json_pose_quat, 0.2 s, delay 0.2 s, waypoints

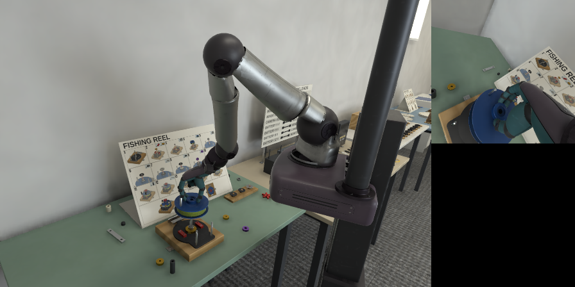R 435 55 177, 0 0 -100, 99 13 0, 32, tips 15 22 124, 24 69 125, 5 69 125, -10 43 56, -22 42 51. Base. Camera 17 857 732, 36 -86 -35, -91 -41 6
{"arm": {"position": [0.435, 0.055, 0.177], "rotation": [0.001, -0.661, -0.750, 0.002], "gripper": 0.032, "thumb": [0.015, 0.022, 0.124], "index": [0.024, 0.069, 0.125], "middle": [0.005, 0.069, 0.125], "ring": [-0.010, 0.043, 0.056], "little": [-0.022, 0.042, 0.051]}, "base": [0.000, 0.000, 0.000]}

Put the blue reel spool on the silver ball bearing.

{"arm": {"position": [0.434, 0.055, 0.166], "rotation": [0.001, -0.663, -0.748, 0.002], "gripper": 0.018, "thumb": [0.017, 0.043, 0.119], "index": [0.023, 0.058, 0.122], "middle": [0.006, 0.059, 0.122]}}
